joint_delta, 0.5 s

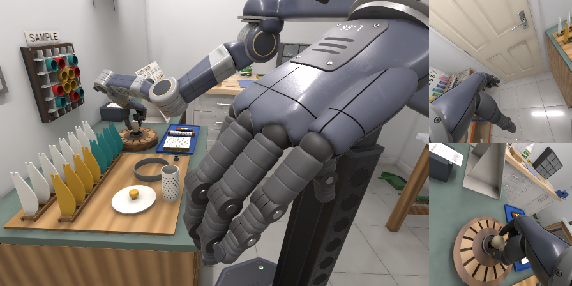R joints 11 60 64 47 -88 -87 91, 431 -568 83, 0 0 -100, -78 -63 0, 21, tips 17 22 125, 15 72 126, 7 45 69, -10 40 63, -22 41 56. L joints 86 80 -49 127 84 -99 33, 361 311 359, 0 0 -100, -100 0 0, 96, tips 15 12 123, 21 -106 124, 4 -106 125, -13 -107 122, -28 -104 102. Torso joints 651. Base. Camera 461 433 485, -34 -83 -44, -93 35 5

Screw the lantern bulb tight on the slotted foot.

R501500500499500500501484t482512500i517487498m500500499r500500500l500500500 B500500500
